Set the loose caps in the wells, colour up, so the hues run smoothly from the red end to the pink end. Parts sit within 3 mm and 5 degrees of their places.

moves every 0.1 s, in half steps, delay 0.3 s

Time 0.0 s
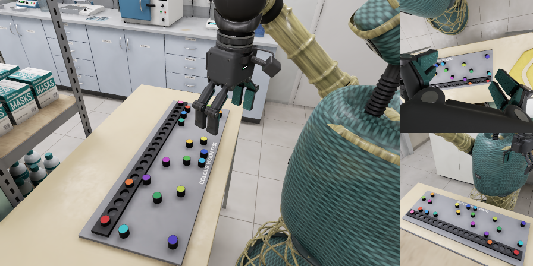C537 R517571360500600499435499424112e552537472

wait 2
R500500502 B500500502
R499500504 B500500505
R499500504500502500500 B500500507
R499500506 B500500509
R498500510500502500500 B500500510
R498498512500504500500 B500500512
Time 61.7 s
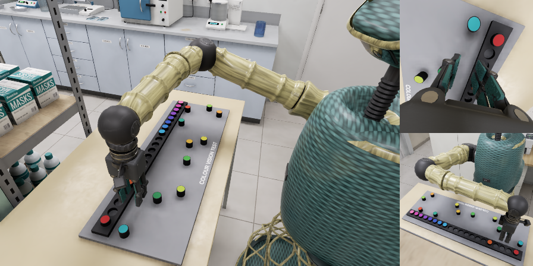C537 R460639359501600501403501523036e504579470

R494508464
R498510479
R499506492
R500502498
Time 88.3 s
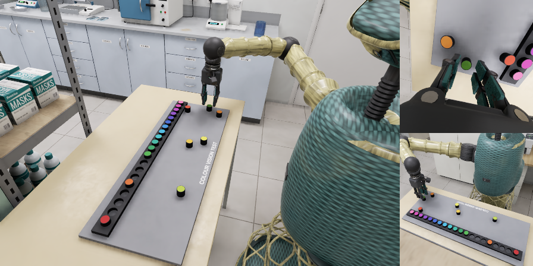C537 R516640498500600500403500523036e613601567

R500528498
R500530498
R500522500500500500464
hold
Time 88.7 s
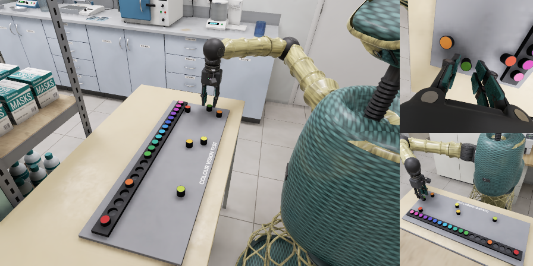C537 R516643498500600500403500523036e613601567

hold
hold
R500498498
hold
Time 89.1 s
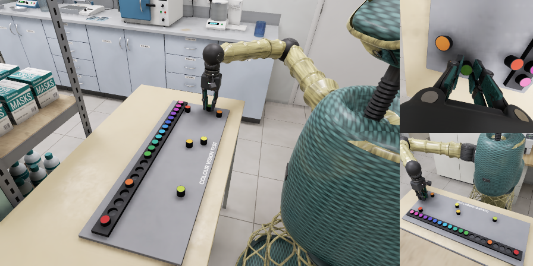C537 R516646498500600500403500523023e613602567

hold
R498486498
R497470495
R491458484
R483454468e459482492
R466466443
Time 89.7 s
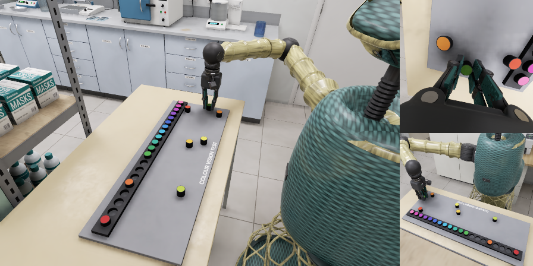C537 R516644498500600500403500523022e613602567

R453482422
R443494410
R442498408500500500500e392476468
R444500408e395480464
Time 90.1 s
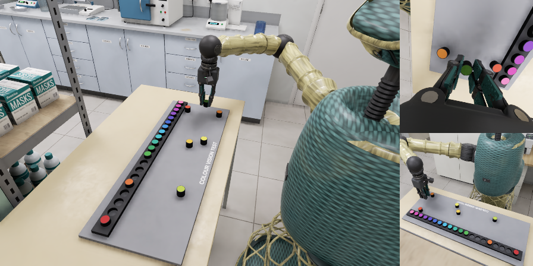C537 R511637489500600500403500523022e604598566

R444500406e394478456
R444500406e399478453
R444500406e404480450
R442500408e405482444
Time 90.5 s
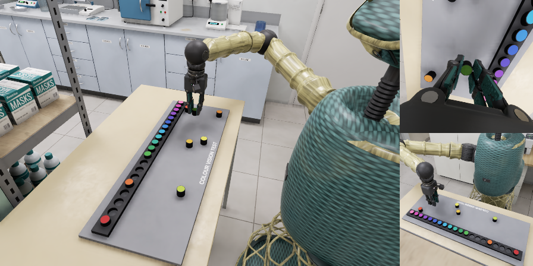C537 R499636470501600501403500523022e581592559

R444500408e408482438
R444500408e412486437
R444500408e413488431
R442502408e416490427
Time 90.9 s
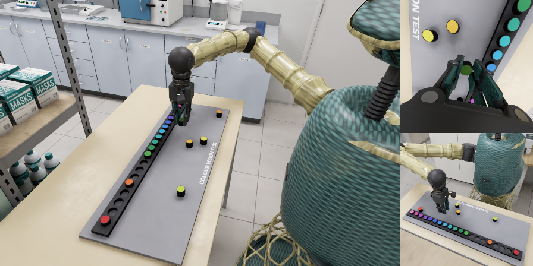C537 R486636449501600500403501523022e559587547

R442500408500500502500e421488424
R443500410e427490423
R447500413e435490425
R451502422e442494428
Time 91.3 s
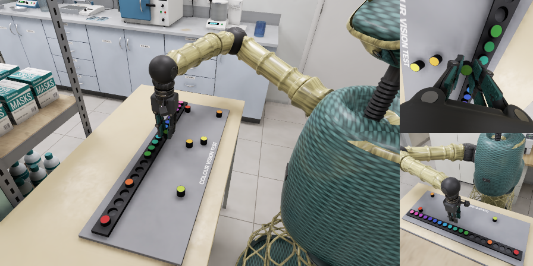C537 R474636429501600500403501523022e540584532

R458506433e452498438
R467516449e464508455
R476522465e473512469
R487524481e486510485
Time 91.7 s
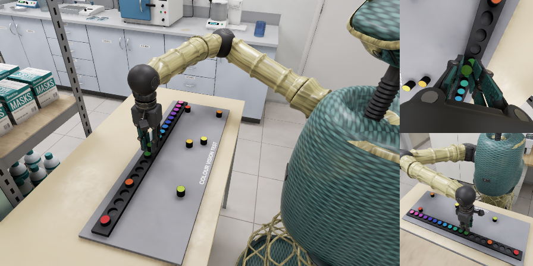C537 R463637411501600500403501523022e525582515

R495520493e494512497
R500510500
hold
R502500500
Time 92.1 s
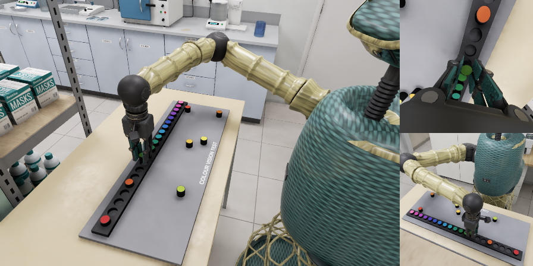C537 R459641404500600500403500523022e519583508

R502500498502500500500
hold
R500500500
R500508500
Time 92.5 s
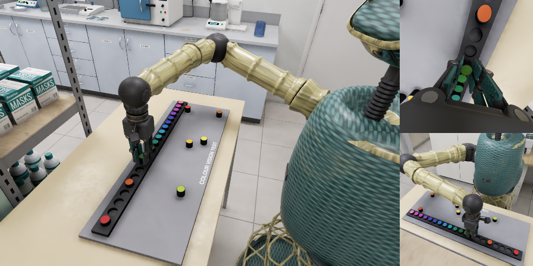C537 R459642404500600500403500523022e519585508

R500516500
R500520500
R500520500
R500512500
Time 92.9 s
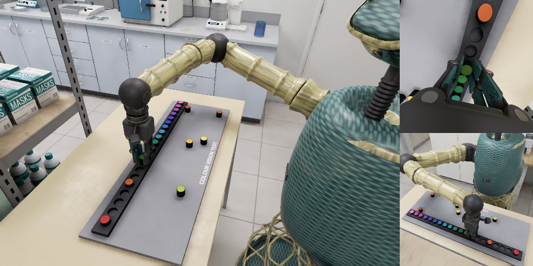C537 R459643404500600501403500523022e519585508

R500504500
hold
hold
R500500500500500500513
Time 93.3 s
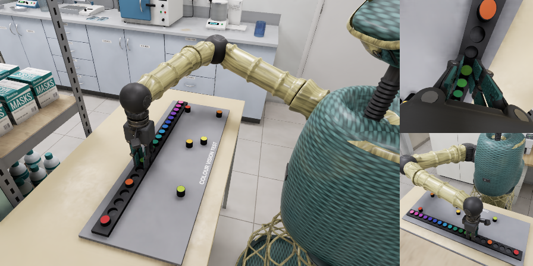C537 R459647405500600501403500523022e519586508

hold
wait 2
R500492498
R500480498
R510468492
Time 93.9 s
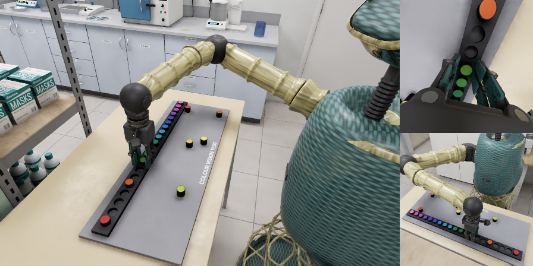C537 R459647405500600500403500523036e519586508

R524460478
R544466459
R564484441e492484478
R576498431e487490473
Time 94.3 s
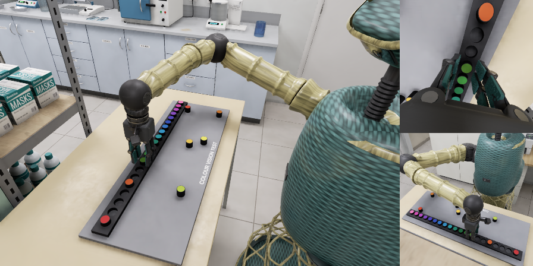C537 R460643404500600500403500523036e519584508

R581502428e484488466
R578500431e484484465
R568500439e485486463
R556502449e486490467
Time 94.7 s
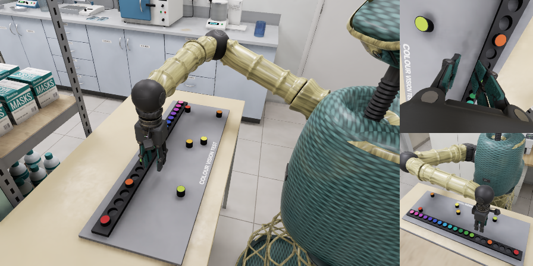C537 R472639393499600501403499523036e518580503

R546504460
R534508470
R522510480
R510510490
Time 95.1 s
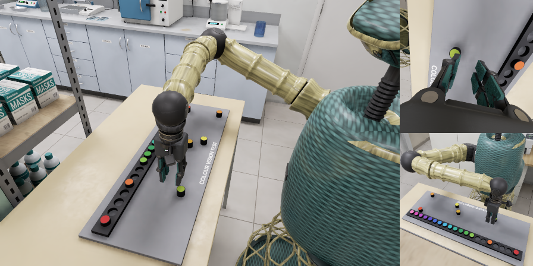C537 R487639379499600501403499523036e515577495

hold
hold
R500500500
hold
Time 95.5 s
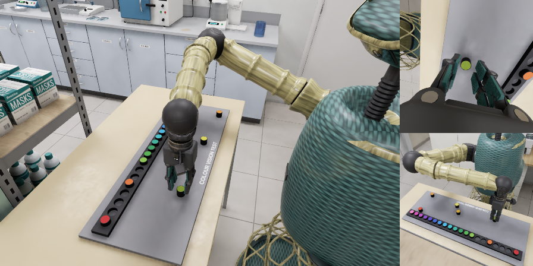C537 R492640375500600500403499523036e513576492

R502508500
R502520500
R500526500
R500524500
R500516500500500500464
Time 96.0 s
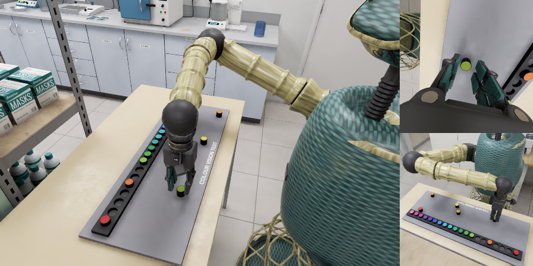C537 R493641375500600500403500523036e513577492

hold
R500498498
hold
hold
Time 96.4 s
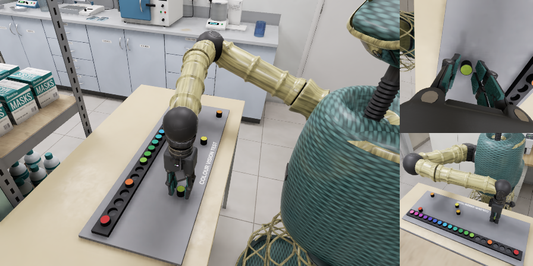C537 R493646375500600500403500523035e512579492

hold
hold
R500500500
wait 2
R500486500
R498470502
R484458509e507488505
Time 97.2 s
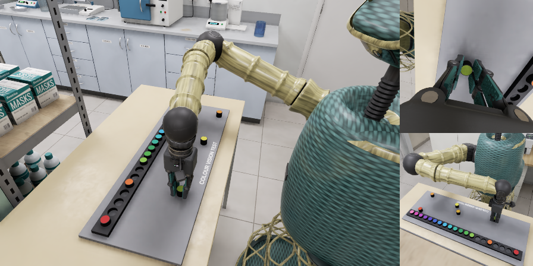C537 R493646375500600500403500523022e512579492

R464456520e510490512
R438470537e510502520
R420486548e509512526
R411496555e507516526
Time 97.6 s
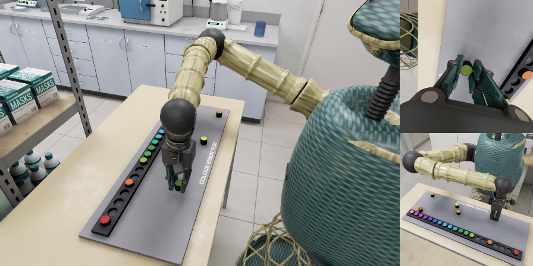C537 R491640375500600500403500523022e513576493

R411498555e505514519
R418500550
R429504544
R445514534
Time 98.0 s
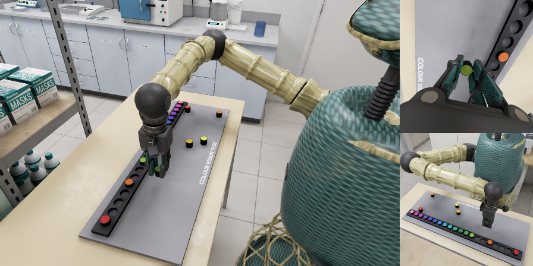C537 R473636387501600500403501523022e515578498

R461522523
R477526512
R493522503
R500510500
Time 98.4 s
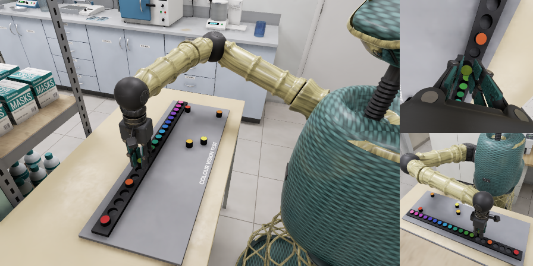C537 R460638395501600500403500523022e516581500

hold
hold
R500500498
hold
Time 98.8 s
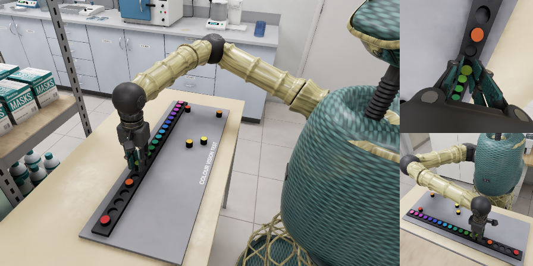C537 R457642396500600501403500523022e515583501

hold
R500508500
R500518498
R500522498
R500520500
R500512500
hold
